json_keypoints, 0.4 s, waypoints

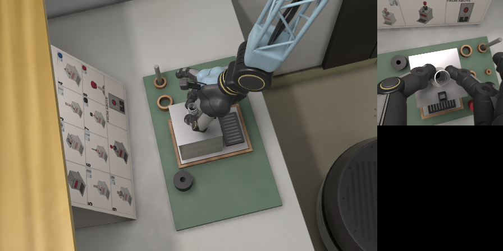R 775 11 194, 53 -3 -85, 4 -100 7, 14, tips 0 -19 175, 30 96 175, 0 18 178, -30 96 176. Camera 670 555 1307, 9 -41 -91, -100 -6 -7
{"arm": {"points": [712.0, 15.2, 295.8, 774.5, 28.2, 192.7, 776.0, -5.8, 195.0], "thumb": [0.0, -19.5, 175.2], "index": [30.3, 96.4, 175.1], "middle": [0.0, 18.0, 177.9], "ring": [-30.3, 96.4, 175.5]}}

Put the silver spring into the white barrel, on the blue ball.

{"arm": {"points": [710.7, 15.5, 289.6, 773.8, 21.3, 187.3, 774.7, 1.4, 188.6], "thumb": [0.0, -15.9, 174.0], "index": [30.3, 97.4, 175.1], "middle": [0.0, 11.0, 174.9], "ring": [-30.3, 97.4, 174.5]}}
